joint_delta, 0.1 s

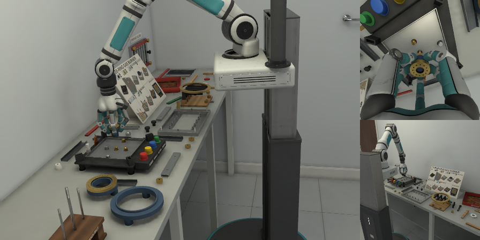R joints -16 44 101 0 35 19, 573 153 137, -1 0 -100, 100 -5 -1, 34, tips 0 -25 146, 24 -7 146, 15 20 145, -14 21 146, -24 -8 145. Torso joints 869. Base. Camera 146 1563 735, 11 -92 -37, -99 -8 -8

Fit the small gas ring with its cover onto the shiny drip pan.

R508530483495485496485t500535476i455511462m475463463r526461460l542516463 B500500500
